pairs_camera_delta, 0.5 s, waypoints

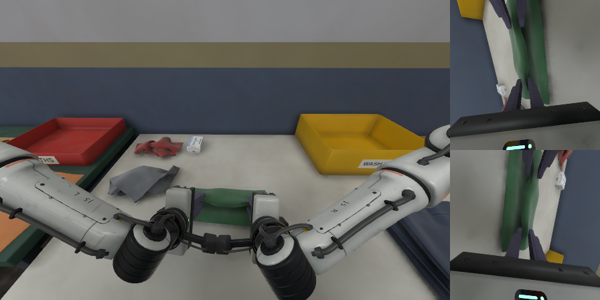R 78 157 486, -1 0 100, 6 -100 1, 19. L -73 149 498, 17 2 98, -6 100 -1, 17. Base. Head 0 36. Camera 449, 0 -81 -58

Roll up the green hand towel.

R: position x=-1 y=-13 z=-20 rotation rx=-10.6 ry=-0.5 rz=+0.6 grip=+7 | L: position x=-1 y=-13 z=-19 rotation rx=-10.7 ry=-0.7 rz=+1.0 grip=+9 | base forward=+0 left=+0 turn_left=+0.0 | head pan=-0.1 tilt=+0.0
